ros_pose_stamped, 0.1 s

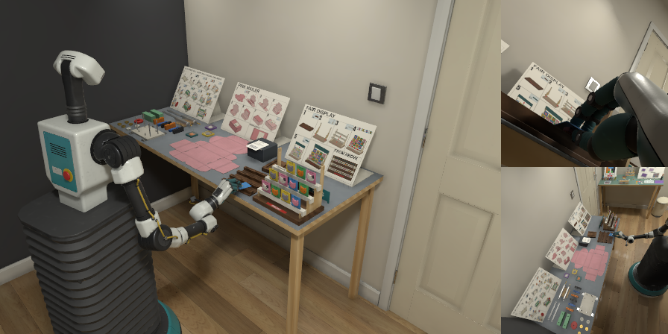R 538 -313 831, 90 -32 -30, 28 -9 96, 0, tips 15 41 124, 24 54 125, 6 54 125, -10 41 57, -21 40 52. Base. Camera -826 -1214 1798, 75 46 -47, 52 -85 0
pose: {position: {x: 0.5383, y: -0.3126, z: 0.8310}, orientation: {x: 0.655, y: 0.467, z: 0.341, w: 0.485}}
gripper: {position: 0.0000}
thumb: {thumb_x: 0.0152, thumb_y: 0.0412, thumb_z: 0.1241}
index: {index_x: 0.0240, index_y: 0.0537, index_z: 0.1251}
middle: {middle_x: 0.0064, middle_y: 0.0540, middle_z: 0.1249}
ring: {ring_x: -0.0096, ring_y: 0.0408, ring_z: 0.0573}
little: {little_x: -0.0212, little_y: 0.0400, little_z: 0.0521}
base: {forward: 0.0000, left: 0.0000, turn_left: 0.000}

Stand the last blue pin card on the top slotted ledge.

pose: {position: {x: 0.5383, y: -0.3126, z: 0.8368}, orientation: {x: 0.656, y: 0.467, z: 0.341, w: 0.485}}
thumb: {thumb_x: 0.0163, thumb_y: 0.0508, thumb_z: 0.1205}
index: {index_x: 0.0227, index_y: 0.0485, index_z: 0.1232}
middle: {middle_x: 0.0060, middle_y: 0.0491, middle_z: 0.1227}
ring: {ring_x: -0.0105, ring_y: 0.0416, ring_z: 0.0567}
little: {little_x: -0.0210, little_y: 0.0405, little_z: 0.0517}
base: {forward: -0.0001, left: -0.0001, turn_left: 0.000}
